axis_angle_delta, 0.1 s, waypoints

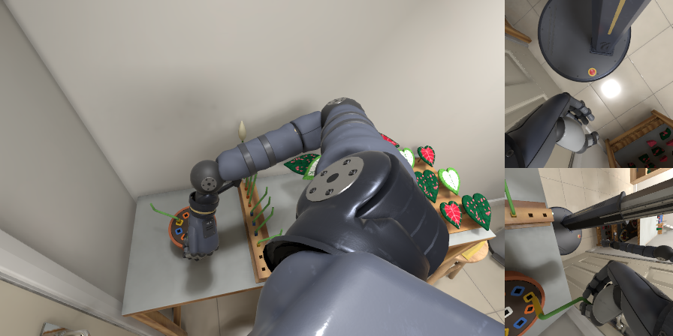R 366 -191 1034, 52 32 -79, -84 39 -39, 0, tips 13 25 123, 19 42 116, 5 34 96, -9 33 67, -20 34 63. L -96 308 594, -61 52 -59, -40 44 80, 21, tips 15 -29 124, 21 -64 125, 4 -65 125, -12 -65 122, -28 -67 109. Base. Head -56 49. Camera 94 -65 1636, 37 -55 -75, -83 -56 0

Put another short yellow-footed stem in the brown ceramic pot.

right position: 0.1 -0.1 -0.3; rotation: 0.01 -0.87 -0.49 1.0; thumb: 0.0 0.4 -0.1; index: 0.0 -0.1 -0.1; middle: 0.0 0.0 0.0; ring: -0.1 0.0 0.0; little: 0.1 0.0 0.0
left position: 0.1 0.0 0.0; rotation: 0.06 -0.03 -1.00 0.5; gripper: 2.1; thumb: 0.0 0.0 0.0; index: 0.0 0.0 0.0; middle: 0.0 0.0 0.1; ring: 0.0 0.0 0.0; little: 0.0 0.0 0.0
base: 0.0 0.0 0.0
head: 0.7 -0.3
